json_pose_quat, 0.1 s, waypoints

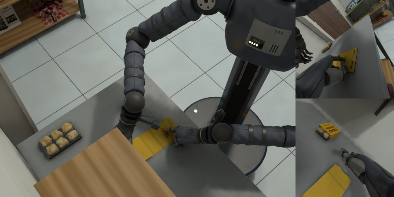R 559 -307 82, -1 8 -100, 98 -19 -3, 0, tips 64 96 80, 23 81 105, 5 84 111, -14 78 106, -32 68 91. L 395 -153 -1, 12 -19 -98, -8 98 -20, 0, tips 32 -78 94, 28 -110 122, 5 -40 64, -10 -38 59, -22 -38 55. Base. Camera 988 -32 1309, -47 -21 -86, -43 90 1
{"right": {"position": [0.559, -0.307, 0.082], "rotation": [0.037, -0.770, -0.637, -0.022], "gripper": 0.000, "thumb": [0.064, 0.096, 0.080], "index": [0.023, 0.081, 0.105], "middle": [0.005, 0.084, 0.111], "ring": [-0.014, 0.078, 0.106], "little": [-0.032, 0.068, 0.091]}, "left": {"position": [0.395, -0.153, -0.001], "rotation": [0.056, -0.046, 0.993, -0.097], "gripper": 0.000, "thumb": [0.032, -0.078, 0.094], "index": [0.028, -0.110, 0.122], "middle": [0.005, -0.040, 0.064], "ring": [-0.010, -0.038, 0.059], "little": [-0.022, -0.038, 0.055]}, "base": [0.000, 0.000, 0.000]}

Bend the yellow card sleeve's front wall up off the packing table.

{"right": {"position": [0.577, -0.321, 0.032], "rotation": [0.046, -0.777, -0.625, -0.051]}, "left": {"position": [0.395, -0.151, -0.015], "rotation": [0.055, -0.045, 0.995, -0.068], "thumb": [0.034, -0.078, 0.095], "index": [0.029, -0.096, 0.126], "middle": [0.005, -0.040, 0.063], "ring": [-0.010, -0.037, 0.059], "little": [-0.022, -0.037, 0.055]}}
